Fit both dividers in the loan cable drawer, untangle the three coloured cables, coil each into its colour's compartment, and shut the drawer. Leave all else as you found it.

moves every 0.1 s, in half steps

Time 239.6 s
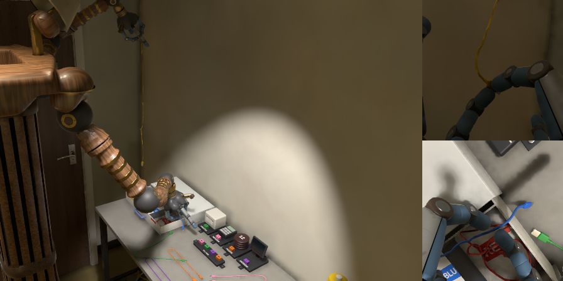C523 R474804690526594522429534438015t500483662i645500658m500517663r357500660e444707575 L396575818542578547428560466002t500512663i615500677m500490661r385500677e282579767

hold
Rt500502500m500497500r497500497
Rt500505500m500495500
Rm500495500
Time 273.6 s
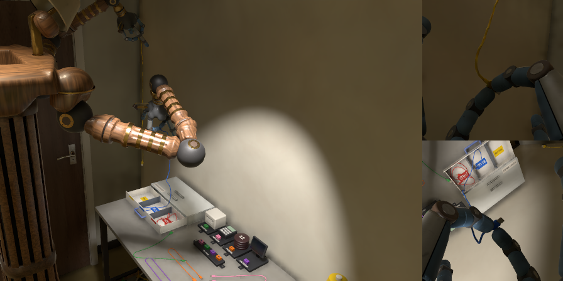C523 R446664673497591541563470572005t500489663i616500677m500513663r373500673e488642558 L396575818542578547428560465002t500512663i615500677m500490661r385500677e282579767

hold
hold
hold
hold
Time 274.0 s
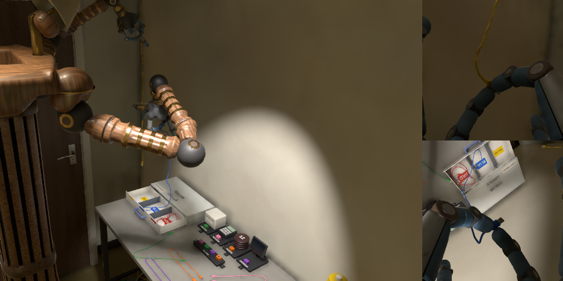C523 R446664673497591541563470572005t500489663i616500677m500513663r373500673e488642558 L396575818542578547428560465002t500512663i615500677m500490661r385500677e282579767

R501498494502492496500
R502496493502484493500
R505496491503478490500
R507494489502470486500
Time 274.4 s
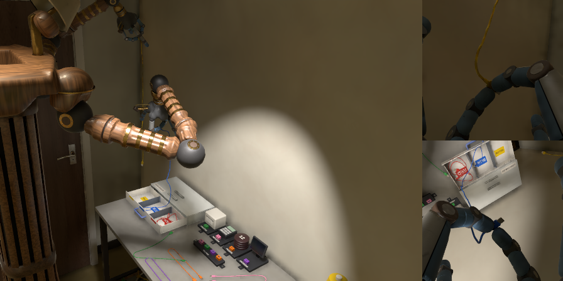C523 R447663672497591542550465579005t500489663i616500677m500513663r373500673e488642556 L396575818542578547428560465002t500512663i615500677m500490661r385500677e282579767

R508494488501460482500
R513494487501454479500
R514494486501452479500e501486482
R516492485503452478500e499488480
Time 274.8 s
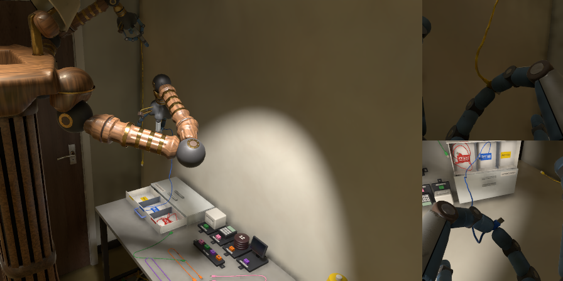C523 R450662670497591542513459590005t500489663i616500677m500513663r373500673e488640552 L396575818542578547428560465002t500512663i615500677m500490661r385500677e281579767

R517492486503452478500e499492483
R517494486501452479500e501490482
R520494487503452478500
R521494488503452478500
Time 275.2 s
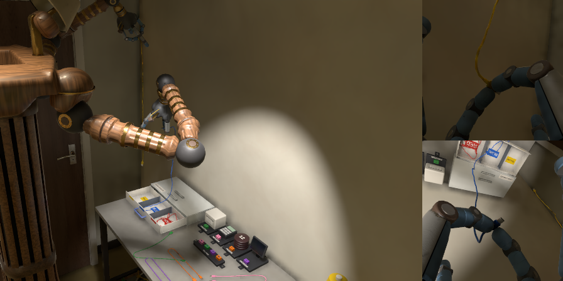C523 R454661668496591542471459586005t500489663i616500677m500513663r373500673e488638548 L396575818542578547428560465002t500512663i615500677m500490661r385500677e282579767

R521494488501452476500
R523496487501452476500
R523496490501452479500
R524496491501452479500e498494488
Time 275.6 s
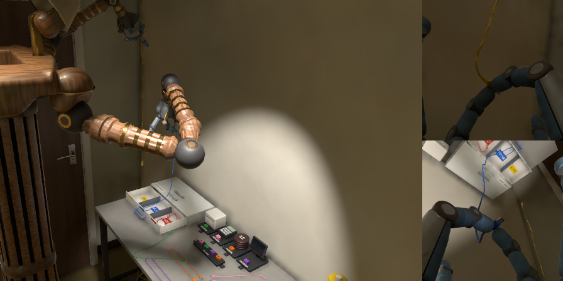C523 R459660667496591542435466568005t500489663i616500677m500513663r373500673e487637545 L396575818542578547428560466002t500512663i615500677m500490661r385500677e282579767

R527496492501452476500e500488490
R528496493501452476500e500496490
R525496496503452478500e499498493
R525496496503452478500
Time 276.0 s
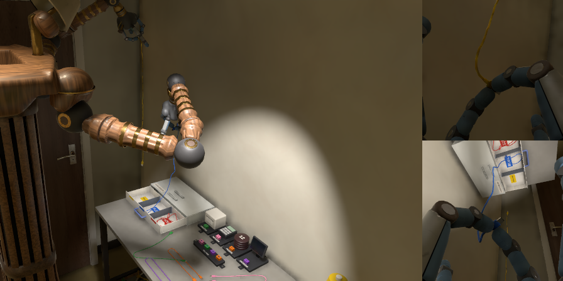C523 R466659666496591542410479537005t500489663i616500677m500513663r373500673e487635542 L396575818542578547428560466002t500512663i615500677m500490661r385500677e281579767

R525496496503452478500
R526496497503452478500
R524498498501452476500
R523498500501452476500e502490503
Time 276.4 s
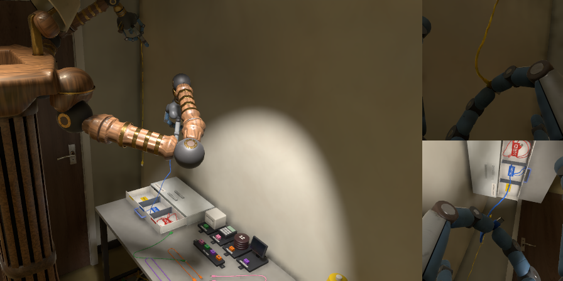C523 R471659666496591542400496500005t500489663i616500677m500513663r373500673e487635541 L396575818542578547428560466002t500512663i615500677m500490661r385500677e281579767

R523496500503452478500e502492499
R523496500503452478500e501496502
R521498501503452478500e501498502
R520498502501452476500
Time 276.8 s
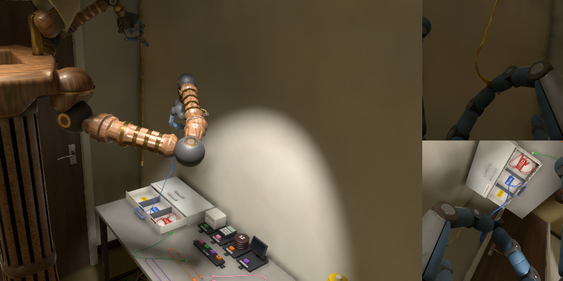C523 R477659668496591542408513463005t500489663i616500677m500513663r373500673e487633541 L396575818542578547428560466002t500512663i615500677m500490661r385500677e281579767

R521498504501452476500
R521498507503452478500
R519496508503452478500
R519496511504452476500
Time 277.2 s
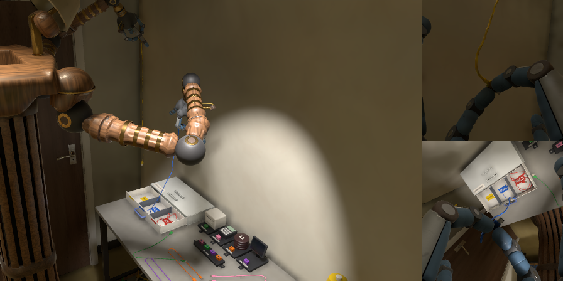C523 R482658670496591542432529432005t500489663i616500677m500513663r373500673e487632543 L396575818542578547428560466002t500512663i615500677m500490661r385500677e281579767

R519498511504452476500e504492515
R520498512501452476500
R520496515501452476500
R521496519503454478500
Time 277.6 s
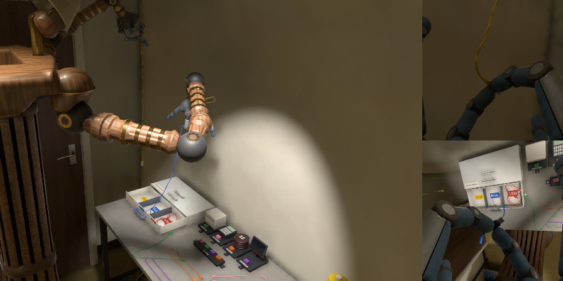C523 R486658674497591542468539414005t500489663i616500677m500513663r373500673e488631546 L396575818542578547428560466002t500512663i615500677m500490661r385500677e281579767

R522498521502460480500
R522498521502470486500
R519498518501482489500
R514500514501490492500
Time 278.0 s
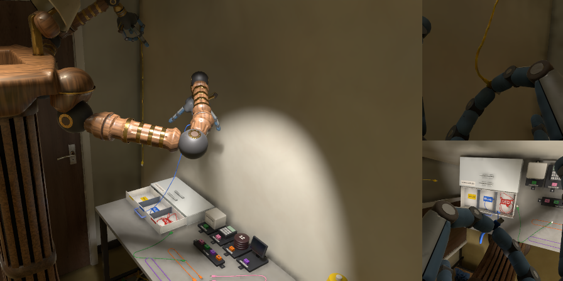C523 R491658680497591542491542410005t500489663i616500677m500513663r373500673e489630551 L396575818542578547428560465002t500512663i615500677m500490661r385500677e281579767

R507500505
hold
hold
R499498496
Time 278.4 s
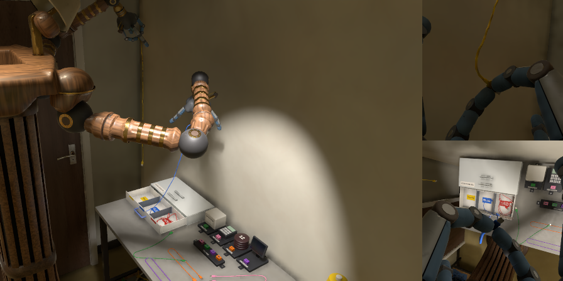C523 R492658680498591542492542410005t500489663i616500677m500513663r373500673e489630552 L396575818542578547428560466002t500512663i615500677m500490661r385500677e281579767

R499498496500498500500
hold
hold
hold
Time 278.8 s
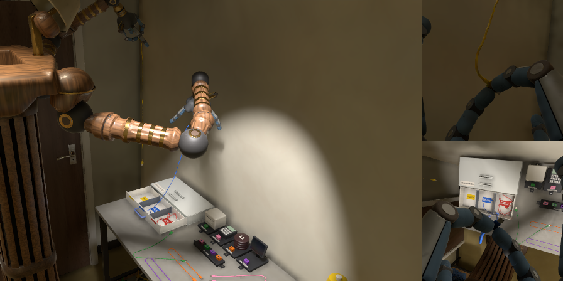C523 R492658680497591542493542409005t500489663i616500677m500513663r373500673e489630552 L396575818542578547428560465002t500512663i615500677m500490661r385500677e281579767

R503498508501506504500
R509498521501512507500
R515500534501512507500e506492539
R516500546499510506500
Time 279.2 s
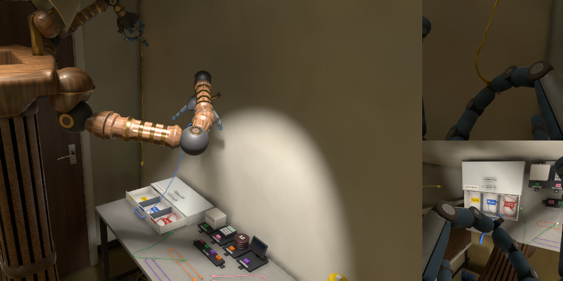C523 R494658687496591542484541410005t500489663i616500677m500513663r373500673e490629557 L396575818542578547428560466002t500512663i615500677m500490661r385500677e281579767

R516500562500510503500
R516502574500510503500
R511504581500510503500
R505504580501508502500e498490584
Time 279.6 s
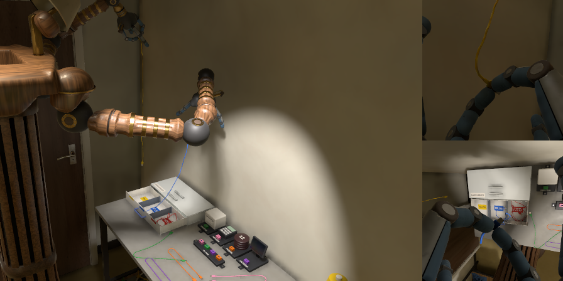C523 R497659704496591541476539411005t500489663i616500677m500513663r373500673e491627573 L396575818542578547428560465002t500512663i615500677m500490661r385500677e281579767

R500506580501506502500e495486583
R493506577501506502500
R479508573
R467508567502504499500
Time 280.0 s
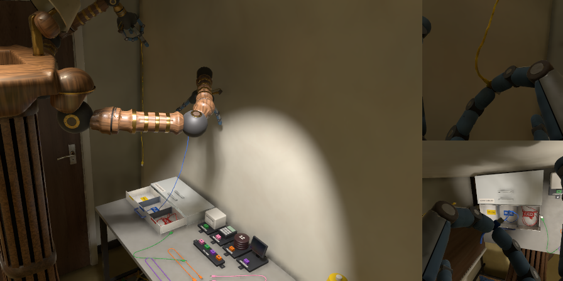C523 R494662722496591541473539412005t500489663i616500677m500513663r373500673e489625590 L396575818542578547428560465002t500512663i615500677m500490661r385500677e281579767

R456510563e485494571
R451510564e482492568
R449510564502500499500
R447512562
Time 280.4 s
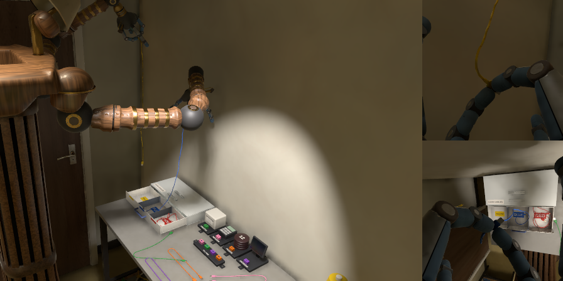C523 R483664737496591541472538412005t500489663i616500677m500513663r373500673e485623604 L396575818542578547428560465002t500512663i615500677m500490661r385500677e281579767

R449512564500498497500
R450512566
R449516564500498497500e466496573
R449518561500496497500e463498573
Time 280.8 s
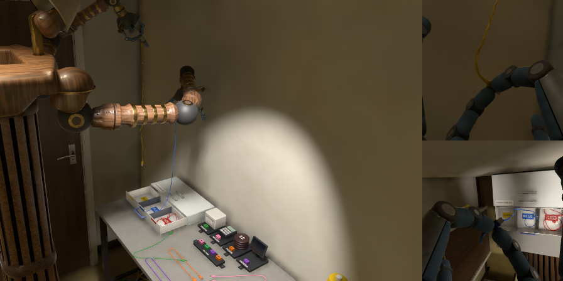C523 R472668753497592540474538411005t500489663i616500677m500513663r373500673e478623619 L396575818542578547428560465002t500512663i615500677m500490661r385500677e281579767

R451518560500496497500e461498570
R449524558502496499500
R452524556500496497500
R450526550500494497500
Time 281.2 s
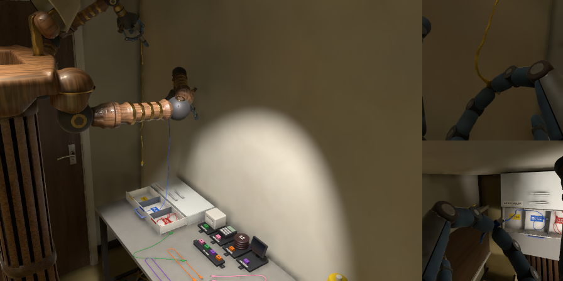C523 R461674767497592539478537410005t500489663i616500677m500513663r373500673e469624633 L396575818542578547428560465002t500512663i615500677m500490661r385500677e282579767

R437528537500494497500
R426532523499494496500e466510540
R422532514499494496500e469510535
R421530507500494497500e474514526
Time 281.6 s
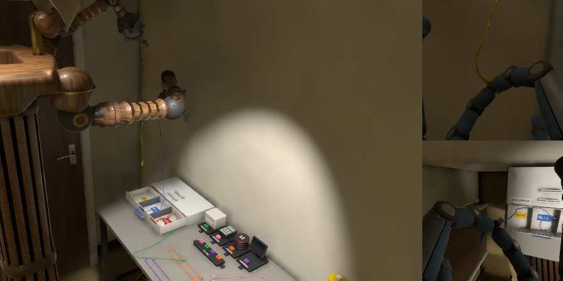C523 R444682773497593538484537409005t500489663i616500677m500513663r373500673e463626641 L396575818542578547428560465002t500512663i615500677m500490661r385500677e281578767

R420532500500492497500
R421532494499492498500
R419534488499492498500
R422532483498492497500
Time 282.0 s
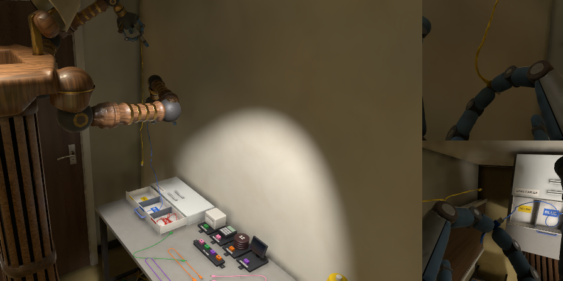C523 R427690771497593537490536407005t500489663i616500677m500513663r373500673e459630644 L396575818542578547428560465002t500512663i615500677m500490661r385500677e282578767

R424532476498492497500e486512511
R424532469499492498500
R429532459499494498500
R433532454499494498500
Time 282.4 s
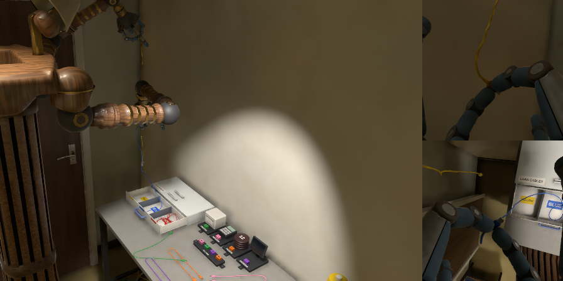C523 R410697764497593536495536407005t500489663i616500677m500513663r373500673e458634645 L396575818542578547428560465002t500512663i615500677m500490661r385500677e282578767

R436530451498492497500
R438528447496492498500
R443530441497494500500e502516493
R448530434499494498500
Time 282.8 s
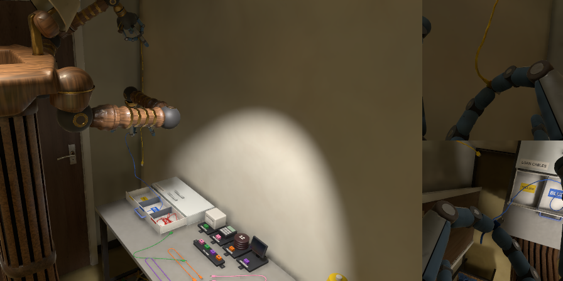C523 R397704752497594534501534406005t500489663i616500677m500513663r373500673e459638643 L396575818542578547428560465002t500512663i615500677m500490661r385500677e282578767

R457528430498492497500
R461528426496492498500
R470530424494492499500
R476530422494492499500
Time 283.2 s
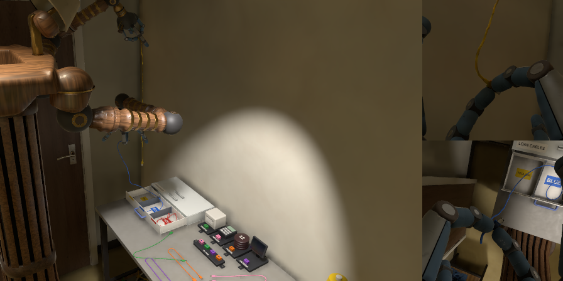C523 R390711736497595532507532406005t500489663i616500677m500513663r373500673e462643638 L396575818542578547428560466002t500512663i615500677m500490661r385500677e282578767

R485530420496492498500
R491530418495492497500e519512469
R498530417495492497500e522506467
R504528418496494498500
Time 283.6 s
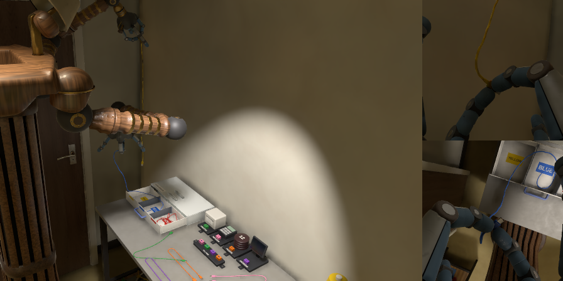C523 R388718718498595530514530406005t500489663i616500677m500513663r373500673e467646630 L396575818542578547428560466002t500512663i615500677m500490661r385500677e282579767

R512528419496494498500
R520528420496494498500
R526530420494494499500
R530528425494496499500
